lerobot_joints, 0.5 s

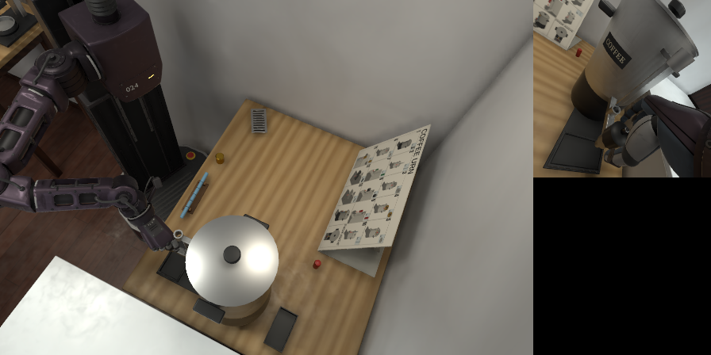R joints 89 62 -106 120 44 -59 72, 488 -208 185, 0 0 -100, 100 3 0, 32, tips 12 9 105, 13 70 106, 6 37 55, -9 36 48, -18 34 44. Torso joints 693. Base. Camera 861 -264 1152, -31 35 -88, 68 73 5
{"j1.pos": 88.6, "j2.pos": 62.5, "j3.pos": -105.8, "j4.pos": 120.3, "j5.pos": 44.3, "j6.pos": -59.2, "j7.pos": 72.1, "grip.pos": 40, "thumb_x.pos": 11.9, "thumb_y.pos": 8.8, "thumb_z.pos": 104.6, "index_x.pos": 13.0, "index_y.pos": 70.1, "index_z.pos": 105.6, "middle_x.pos": 5.7, "middle_y.pos": 36.8, "middle_z.pos": 55.3, "ring_x.pos": -8.8, "ring_y.pos": 35.7, "ring_z.pos": 48.1, "little_x.pos": -18.4, "little_y.pos": 34.5, "little_z.pos": 43.8, "t1.pos": 692.7, "forward.pos": 0.0, "left.pos": 0.0, "turn_left.pos": 0.0}

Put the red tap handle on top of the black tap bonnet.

{"j1.pos": 93.8, "j2.pos": 66.2, "j3.pos": -102.8, "j4.pos": 125.0, "j5.pos": 51.3, "j6.pos": -63.8, "j7.pos": 68.3, "grip.pos": 42, "thumb_x.pos": 12.5, "thumb_y.pos": 6.9, "thumb_z.pos": 104.5, "index_x.pos": 13.1, "index_y.pos": 71.0, "index_z.pos": 105.5, "middle_x.pos": 5.7, "middle_y.pos": 36.5, "middle_z.pos": 61.6, "ring_x.pos": -8.7, "ring_y.pos": 34.4, "ring_z.pos": 53.1, "little_x.pos": -18.4, "little_y.pos": 33.8, "little_z.pos": 48.3, "t1.pos": 692.6, "forward.pos": 0.1, "left.pos": 0.1, "turn_left.pos": 0.0}
